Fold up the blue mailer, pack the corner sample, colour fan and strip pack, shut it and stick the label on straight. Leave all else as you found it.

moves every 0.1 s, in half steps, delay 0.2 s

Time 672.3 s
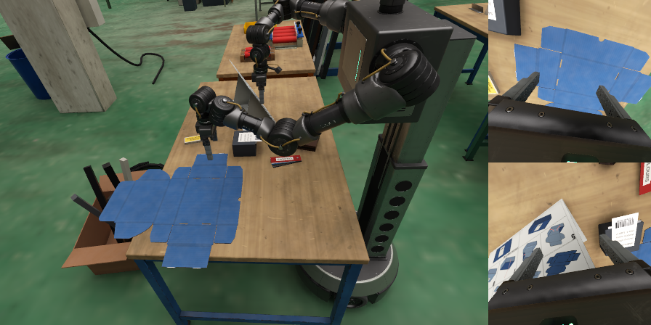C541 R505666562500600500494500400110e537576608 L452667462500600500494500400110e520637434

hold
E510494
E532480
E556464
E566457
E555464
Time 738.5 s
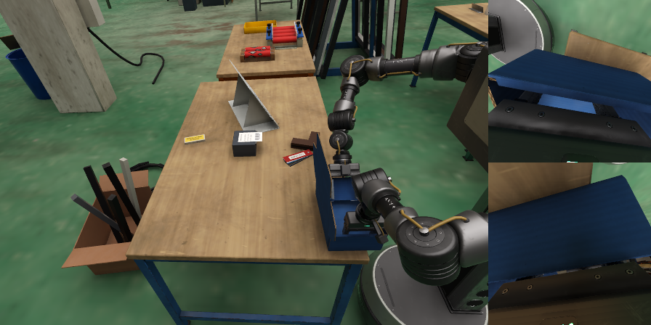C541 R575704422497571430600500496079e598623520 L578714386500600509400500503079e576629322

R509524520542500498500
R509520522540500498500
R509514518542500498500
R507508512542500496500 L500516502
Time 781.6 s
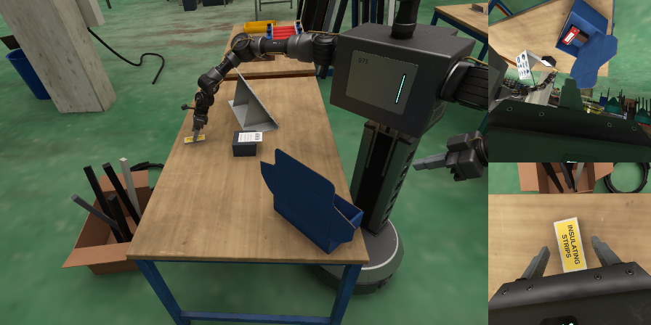C541 R411708547458591492481500598080e487608572 L593623375441565548442507419000e698591341

R498514499500500500497
R500512500
R500512500500500500497
R500512500
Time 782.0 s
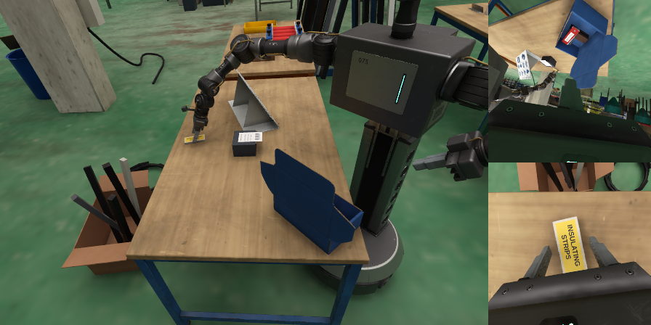C541 R411710547458591492481500598073e487609570 L593623375441565548442507419000e698591341

R500512500500500500497
R500510500
hold
hold
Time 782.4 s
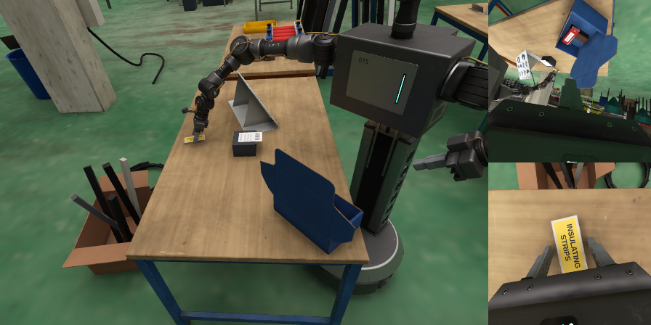C541 R411712547458591492481500598067e486610569 L593623375441565548442507419000e698591341

R500500500500500500497
R500500500500500500496
hold
R500498500500500500497
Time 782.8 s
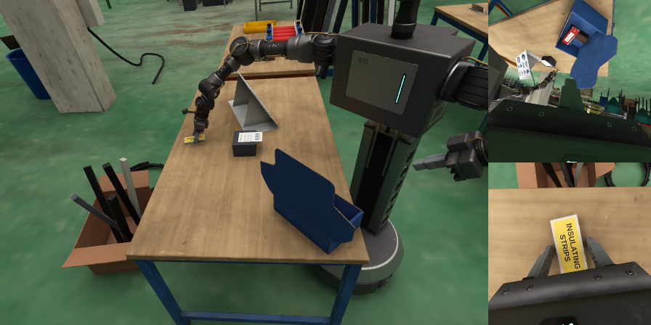C541 R411713547458591492481500598064e486611569 L593623375441565548442507419000e698591341

hold
R500500500500500500497
hold
R501500498500500500497
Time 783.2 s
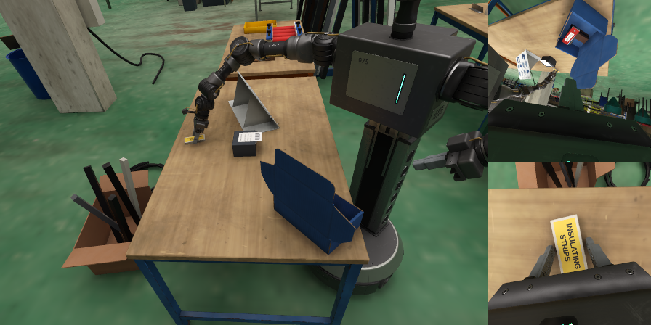C541 R411713547459591492481500598060e486611569 L593623375441565548442507419000e698591341

hold
R500498500500500500497
hold
R500500500500500500497
